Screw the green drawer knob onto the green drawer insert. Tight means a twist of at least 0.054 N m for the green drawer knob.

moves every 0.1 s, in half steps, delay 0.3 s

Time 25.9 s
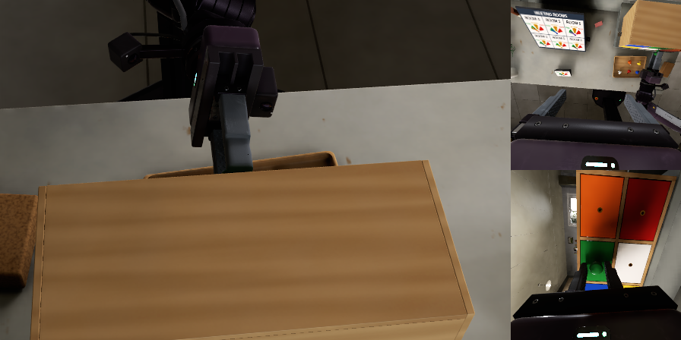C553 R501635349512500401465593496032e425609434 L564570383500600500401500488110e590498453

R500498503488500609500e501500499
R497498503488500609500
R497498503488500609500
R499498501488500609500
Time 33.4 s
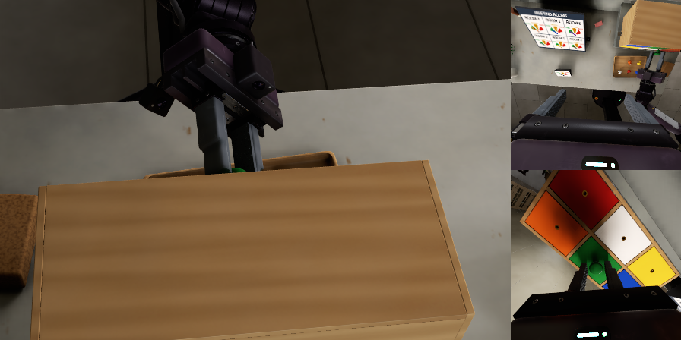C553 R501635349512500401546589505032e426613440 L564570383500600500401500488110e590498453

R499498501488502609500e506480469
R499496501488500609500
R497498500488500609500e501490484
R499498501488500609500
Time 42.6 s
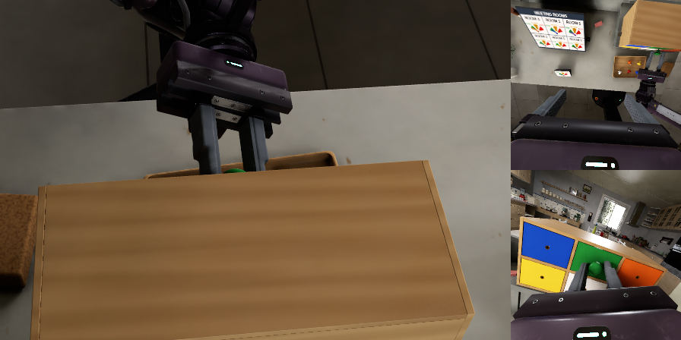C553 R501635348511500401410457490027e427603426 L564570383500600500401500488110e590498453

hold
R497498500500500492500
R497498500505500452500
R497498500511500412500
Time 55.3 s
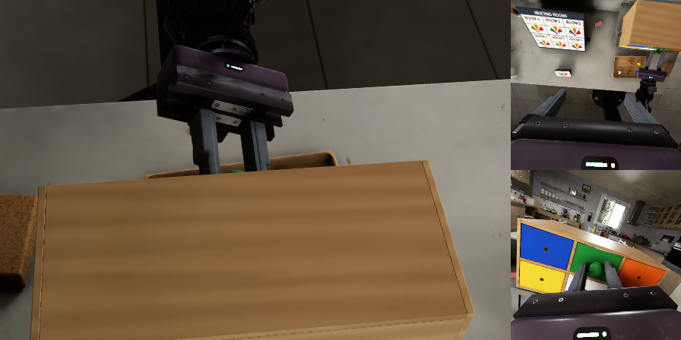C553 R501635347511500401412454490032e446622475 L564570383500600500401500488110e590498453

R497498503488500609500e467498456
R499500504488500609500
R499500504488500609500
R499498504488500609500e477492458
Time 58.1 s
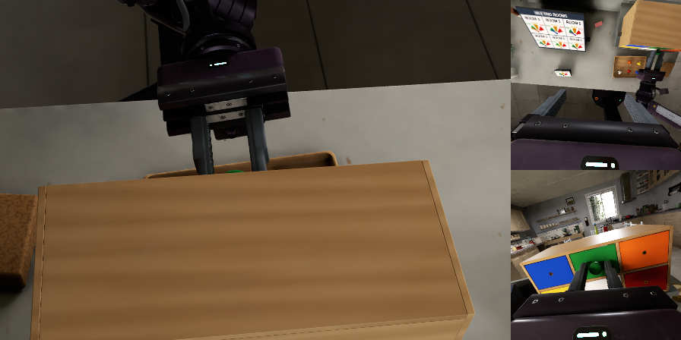C553 R501635348511500401401495489032e426605428 L564570383500600500401500488110e590498453

R497498503500500503500
R497498503500500500496
hold
R499498501499500499496
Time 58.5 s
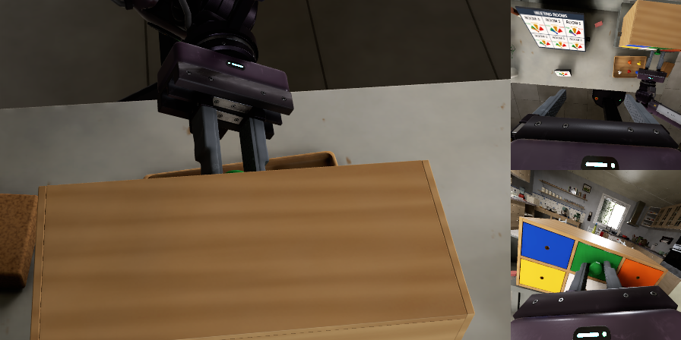C553 R501635348511500401410457490028e427603426 L564570383500600500401500488110e590498453

hold
R499498501500500492496
R499498501504500453500
R497498500510500414500e496514516
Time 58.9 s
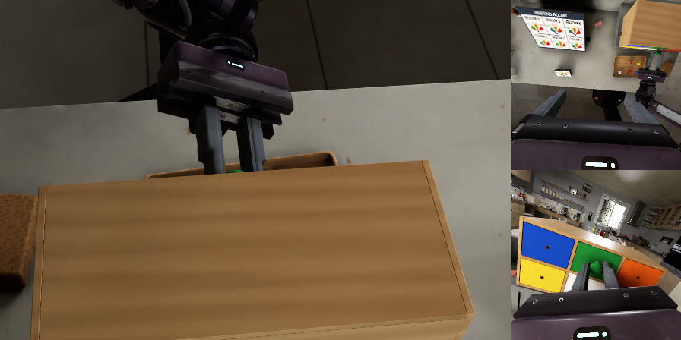C553 R501635348511500401410457490024e427604426 L564570383500600500401500488110e590498453

R497498500512500394500
R497498500512500391500
R499498499512500391500e500516523
R499498499511500390500
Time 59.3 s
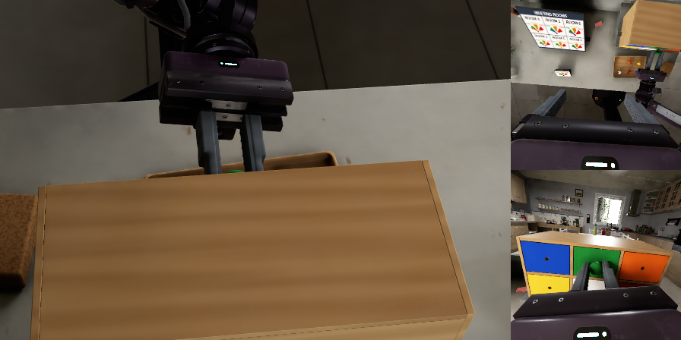C553 R501635348511500401401501489024e426606430 L564570383500600500401500488110e590498453

R499498499511500390500
R500498497514500390500
R500498497514500390500e504514524
R499498499512500391500
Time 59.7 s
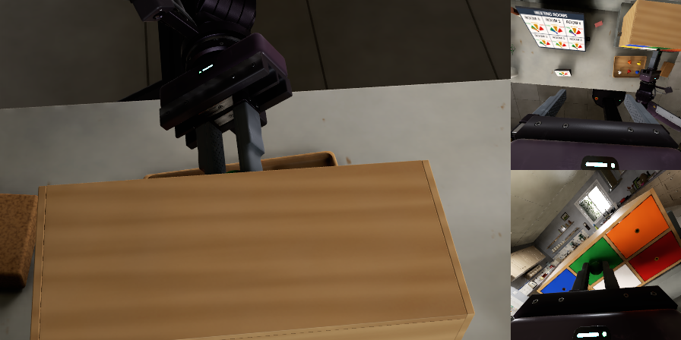C553 R501635348511499401434575492024e426611436 L564570383500600500401500488110e590498453

R499498499512500391500
R499498499512500391500
R499496499512500391500e511514525
R499496499514500390500
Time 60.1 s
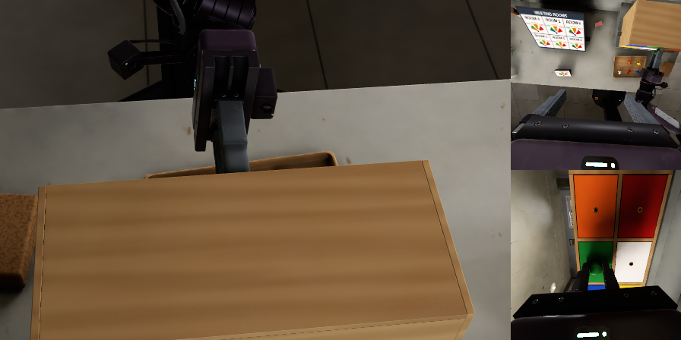C553 R501635348512500401512599501024e427615443 L564570383500600500401500488110e590498453

R499496499512500388500
R499496499511500390500
R499496499512500391500e519510530
R499496499512500391500
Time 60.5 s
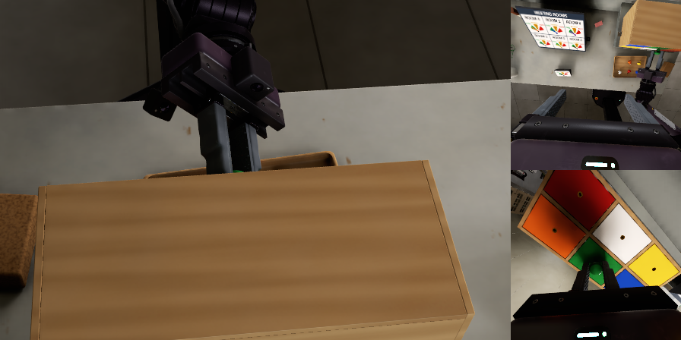C553 R501635348512500401582557510024e429618451 L564570383500600500401500488110e590498453

R499496499512500388500
R499496499512500388500e526508531
R499496499512500391500
R499496499512500391500
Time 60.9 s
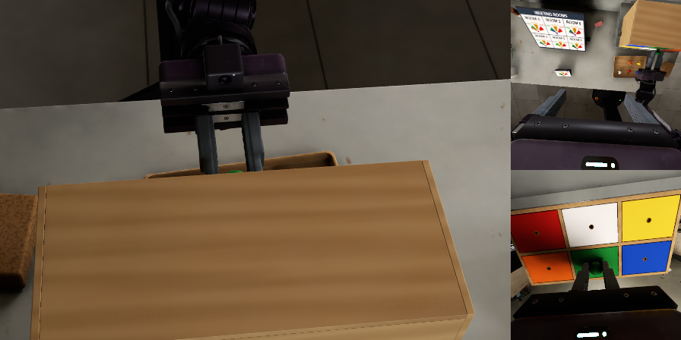C553 R501635348512500401597477511024e433621459 L564570383500600500401500488110e590498453

R497496497512500391500
R497496497512500391500e534502531
R497496497514502390500
R497498497512502388500
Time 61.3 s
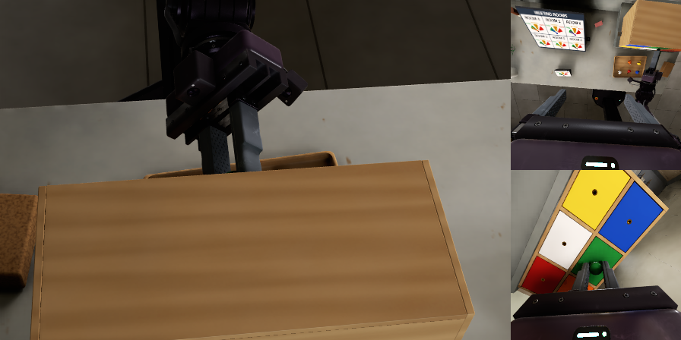C553 R501635348512500401547412506024e439622468 L564570383500600500401500488110e590498453

R497498497511500390500e533498521
R499498499512500391500e516498507
R499498499512500391500e508498500
R499498499511500398500e506498497
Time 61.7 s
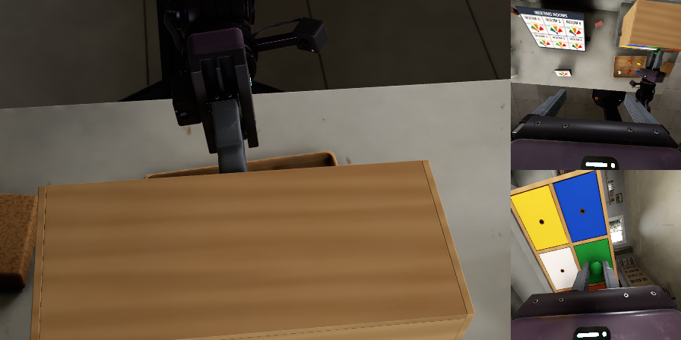C553 R501635348511500401466406496024e446622475 L564570383500600500401500488110e590498453

R499498499507500436500
R499498499503500477500
hold
hold
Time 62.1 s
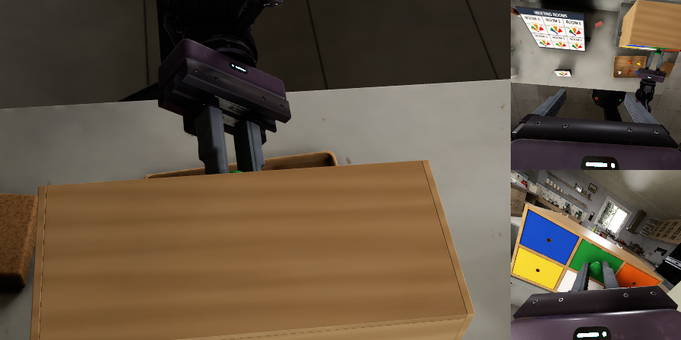C553 R501635348512500401411456490024e447621476 L564570383500600500401500488110e590498453

R499498499501500501515
R499498499501500501508
hold
hold
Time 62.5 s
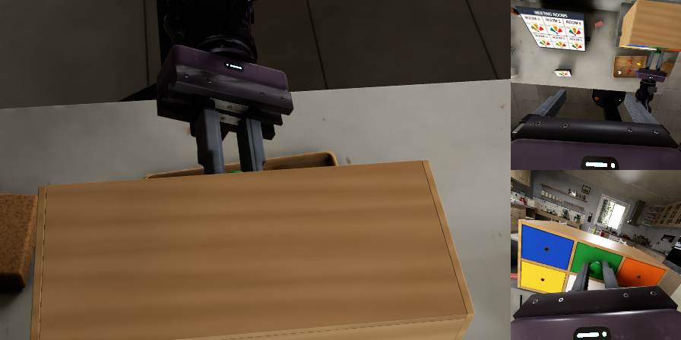C553 R501635348512500401409460489024e447621476 L564570383500600500401500488110e590498453

hold
hold
R499498504499500507500
R497498503493500547500e482504479
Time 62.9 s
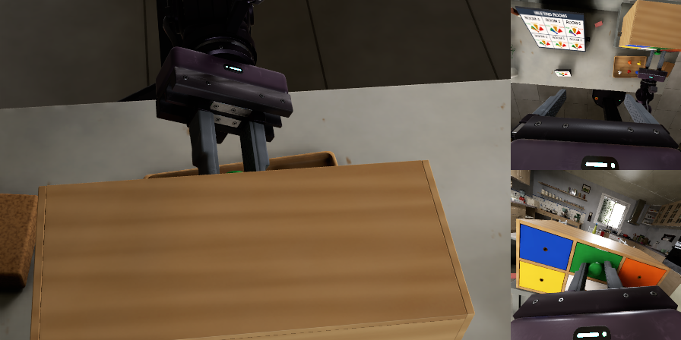C553 R501635347512500401409460489032e447621476 L564570383500600500401500488110e590498453

R497498503489500588500
R496498501488500606500e464502459
R497498503488500609500
R497500503488500609500e470498456
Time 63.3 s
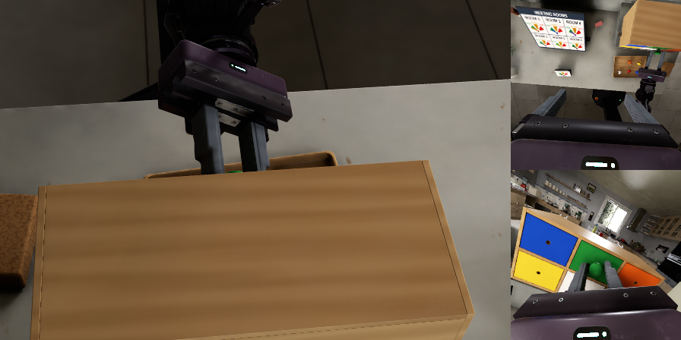C553 R501635347512500401428431492032e444622473 L564570383500600500401500488110e590498453

R499498504488500609500
R499498504488500609500
R499498504488500609500e477492455
R499498501488500609500
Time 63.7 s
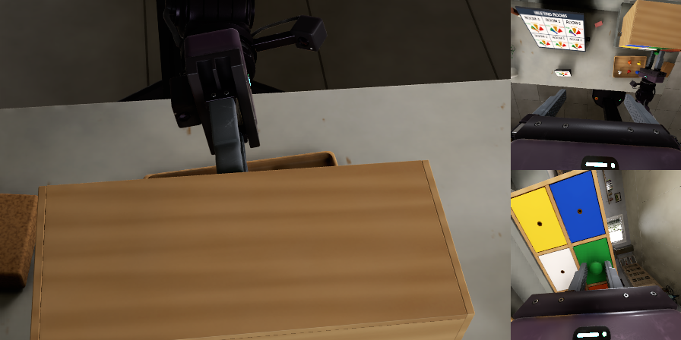C553 R501635348512500401503400500032e436622464 L564570383500600500401500488110e590498453

R497498500488500609500
R496500501488500609500e484486459
R497498503486500608500
R499498501486500608500
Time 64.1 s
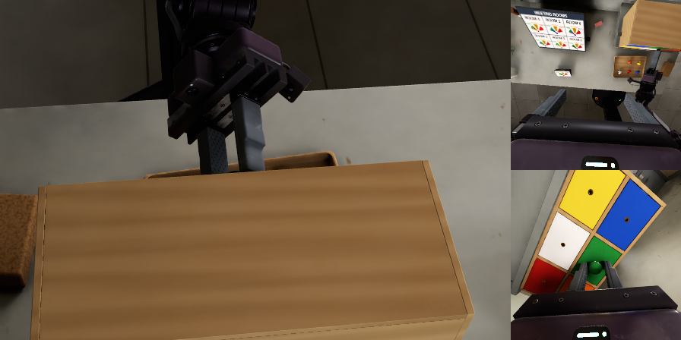C553 R501635348512500401576436509032e431620456 L564570383500600500401500488110e590498453

R499498501488500609500e491486460
R499498501488500609500
R499498501488500609500
R499498501488502609500e497482463
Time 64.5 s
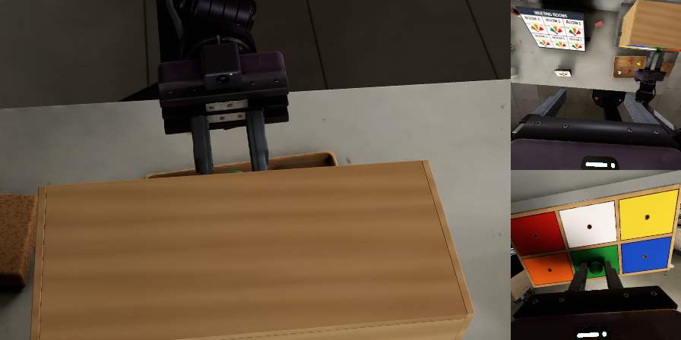C553 R501635348512500401598514512032e428617448 L564570383500600500401500488110e590498453

R499498501488502609500
R499498501486500610500
R497498503488500609500e497480466
R497498503488500609500
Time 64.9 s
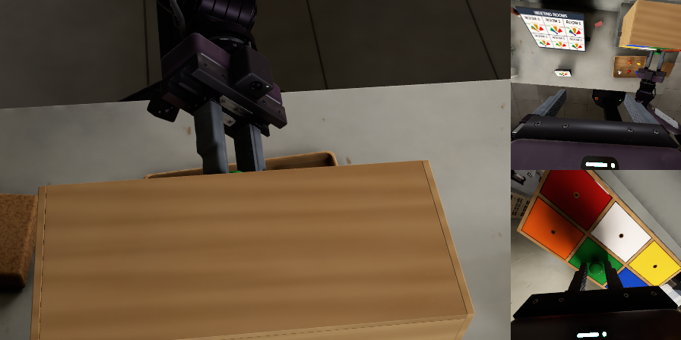C553 R501635348511500401555583506032e426613440 L564570383500600500401500488110e590498453

R499498501488500609500
R499498501488500609500
R499498501488500609500e504478470
R499498501488500609500
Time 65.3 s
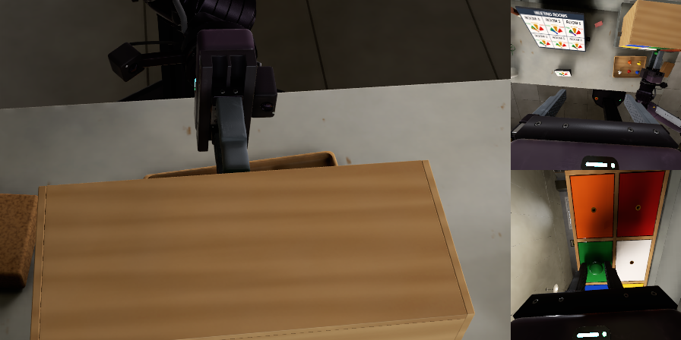C553 R501635348512500401475597497032e426609434 L564570383500600500401500488110e590498453

R497498503488500609500e504490487
R497498503488500609500e503502500
R497498503488500609500
R500498503488500609500
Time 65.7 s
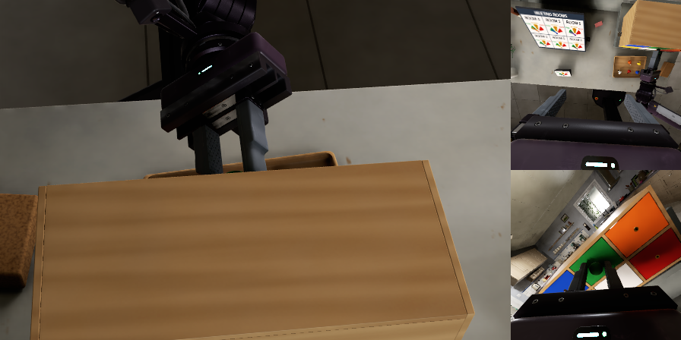C553 R501635348511500401411545490032e426606429 L564570383500600500401500488110e590498453

R499498501486500602496
R499498501492500562500
R497498500499500521500
R497498503500500503496
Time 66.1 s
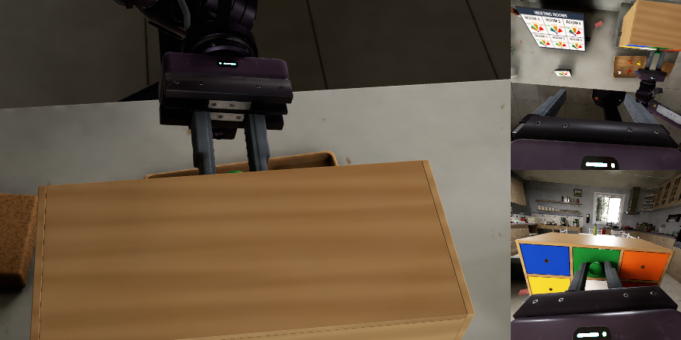C553 R501635348511500401407466490032e427604426 L564570383500600500401500488110e590498453

hold
R497498503499500499496
hold
R497498503500500500496
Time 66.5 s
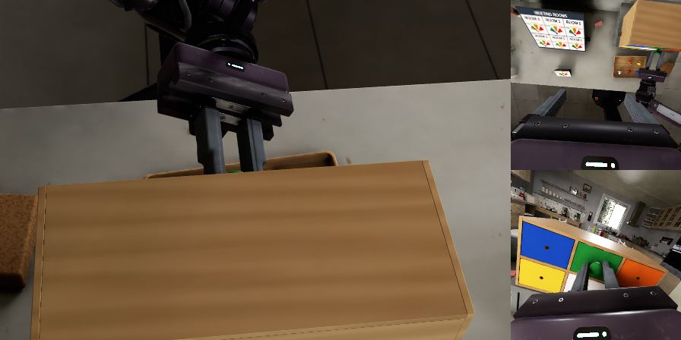C553 R501635348511500401410457490025e427603426 L564570383500600500401500488110e590498453

R497498503501500493500
R497498503505500452500
R499498501509500411500
R499498501512500394500
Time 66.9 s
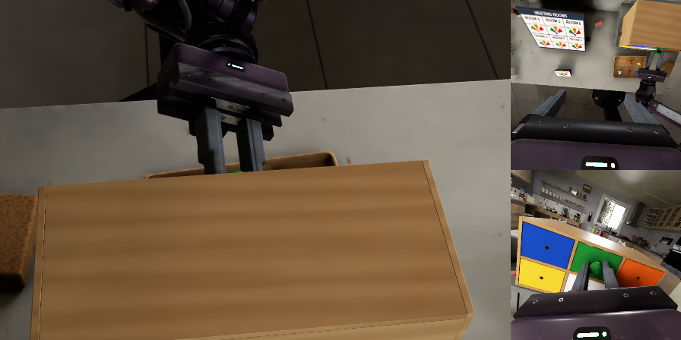C553 R501635348511500401409459490024e427603426 L564570383500600500401500488110e590498453

R499498501512500391500e499516521
R499498501512500391500
R497498500512500391500
R499498499512500391500
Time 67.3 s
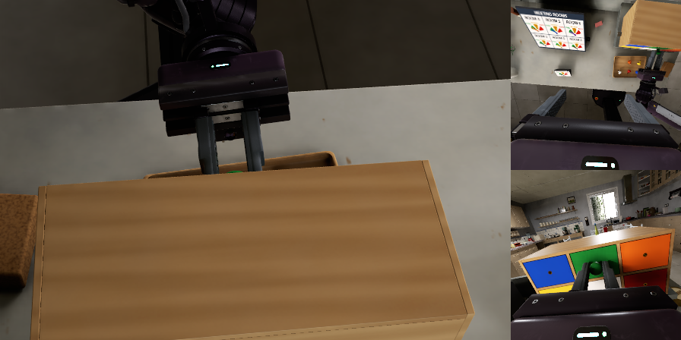C553 R501635348511500401406532489024e426608431 L564570383500600500401500488110e590498453

R499498499511500390500e504516524
R499498499511500390500
R499498499512500391500
R499498499514500390500
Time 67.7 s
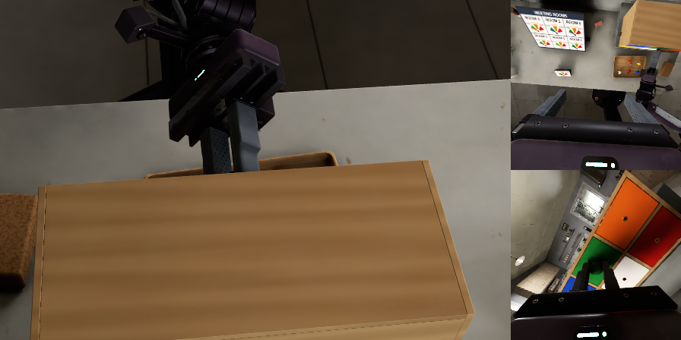C553 R501635348511500401461592495024e426612438 L564570383500600500401500488110e590498453

R499498499514500390500e510512527
R499498499512500391500
R499496499512500391500
R499496499512500391500
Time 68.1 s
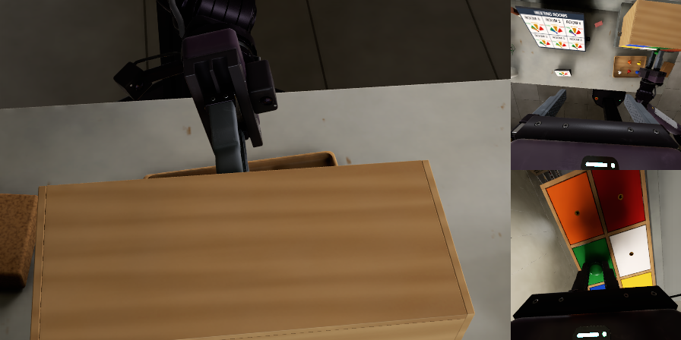C553 R501635347511500401542591505024e427615445 L564570383500600500401500488110e590498453

R499496499511500390500e516512530
R499496499512500388500
R499496499514500390500
R499496499512500391500e521510532
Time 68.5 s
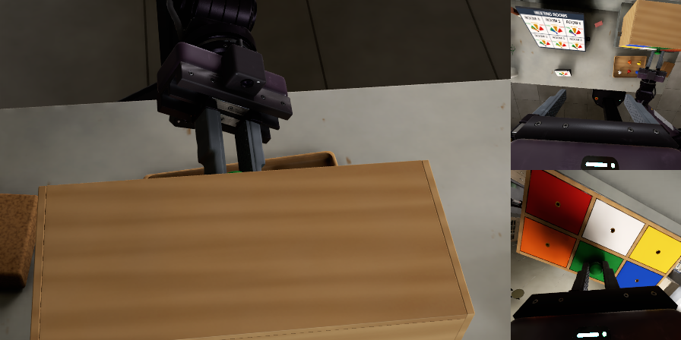C553 R501635347512500401595529511024e430619452 L564570383500600500401500488110e590498453

R499496499511500390500
R499496499511500390500
R497496500512500391500e530504532
R497496500512500391500
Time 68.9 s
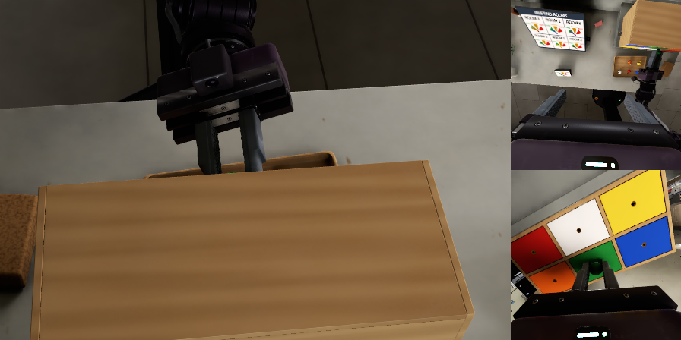C553 R501635347512500401585448510024e434621461 L564570383500600500401500488110e590498453

R497496500512500391500
R497496500514500390500e537500531
R497498500512502388500
R497498500511502390500e534498522
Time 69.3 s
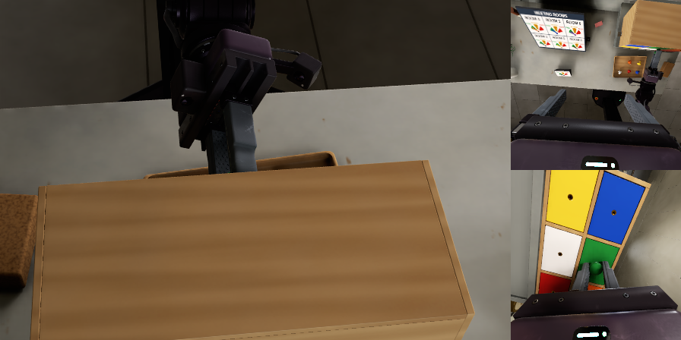C553 R501635347512500401518402502024e441622470 L564570383500600500401500488110e590498453

R497498500512500391500e518498510
R497498500512500391500e508498500
R497498500511500398500e506498497
R497498500507500436500
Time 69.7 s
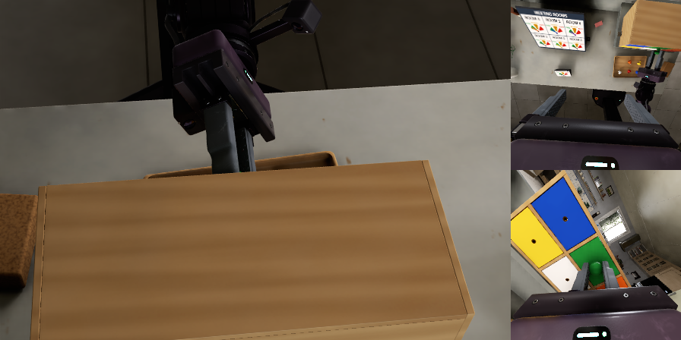C553 R501635347512500401439421493024e447622475 L564570383500600500401500488110e590498453

hold
hold
hold
R497498500500500500515
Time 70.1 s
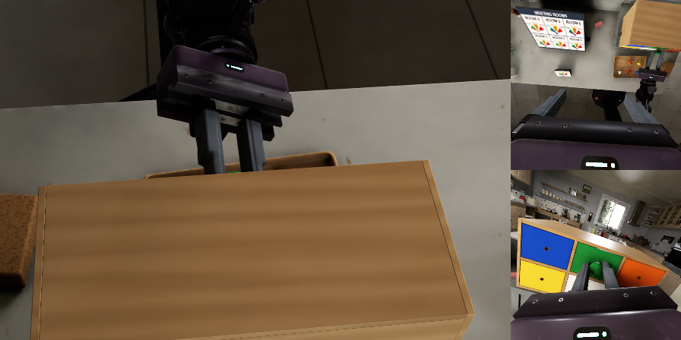C553 R501635347512500401409460489024e448621476 L564570383500600500401500488110e590498453

R497498500500500500508
hold
hold
R500500503499500510500
R500498503495500548500e482504479
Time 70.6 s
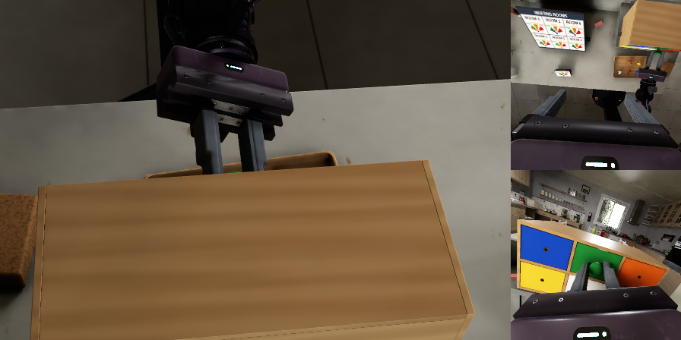C553 R501635347511500401409461490032e448621476 L564570383500600500401500488110e590498453

R499498504489500588500
R497500503488500606500
R497498503488500609500e464500456
R497498503488500609500
